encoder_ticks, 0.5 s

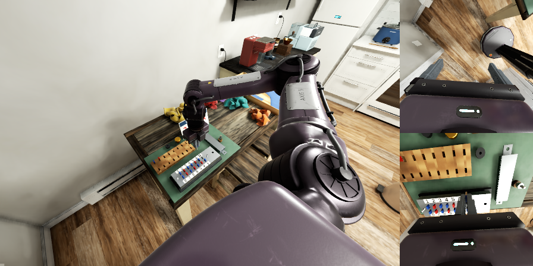R joints 105 64 -119 109 -73 1 134, 434 -318 110, 0 0 -100, -2 -100 0, 4. L joints 155 37 -143 102 -77 44 88, 468 275 367, 0 0 -100, -74 -67 0, 110. Torso joints 837. Base. Head -42 48. Camera 115 -53 657, 50 -45 -74, -67 -75 0
3243,2778,694,3287,1215,2059,3578,4,3809,2474,417,3209,1177,2553,3053,110,837,0,0,2048,1572,2593

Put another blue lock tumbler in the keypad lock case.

3224,2838,661,3376,1247,1995,3596,0,3805,2473,417,3208,1180,2551,3054,110,839,0,0,2048,1573,2593
